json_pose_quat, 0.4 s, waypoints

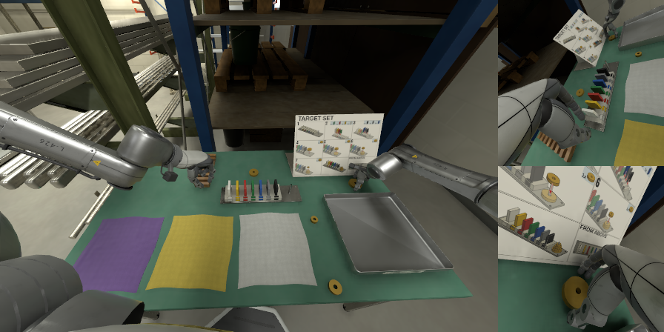R 740 -404 19, 1 0 -100, 93 -37 1, 70, tips 12 8 134, 25 94 136, 6 94 135, -11 43 71. L 471 226 201, 0 -1 -100, -83 56 0, 7, tips 16 -34 134, 17 -68 135, 7 -47 80, -11 -43 71. Base. Head 10 44. Camera 136 14 634, 71 13 -70, 18 -98 0
{"right": {"position": [0.740, -0.404, 0.019], "rotation": [0.002, 0.829, 0.559, 0.004], "gripper": 0.070, "thumb": [0.012, 0.008, 0.134], "index": [0.025, 0.094, 0.136], "middle": [0.006, 0.094, 0.135], "ring": [-0.011, 0.043, 0.071]}, "left": {"position": [0.471, 0.226, 0.201], "rotation": [0.003, 0.467, -0.884, 0.002], "gripper": 0.007, "thumb": [0.016, -0.034, 0.134], "index": [0.017, -0.068, 0.135], "middle": [0.007, -0.047, 0.080], "ring": [-0.011, -0.043, 0.071]}, "base": [0.000, 0.000, 0.000], "head": [0.176, 0.768]}

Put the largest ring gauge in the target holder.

{"right": {"position": [0.740, -0.404, 0.017], "rotation": [0.010, 0.829, 0.559, 0.005], "thumb": [0.012, 0.009, 0.134], "index": [0.025, 0.094, 0.135]}, "left": {"position": [0.471, 0.226, 0.202], "rotation": [0.000, 0.466, -0.885, 0.000], "gripper": 0.006, "thumb": [0.015, -0.033, 0.133], "middle": [0.007, -0.046, 0.079]}, "base": [0.001, 0.000, 0.000], "head": [0.176, 0.771]}
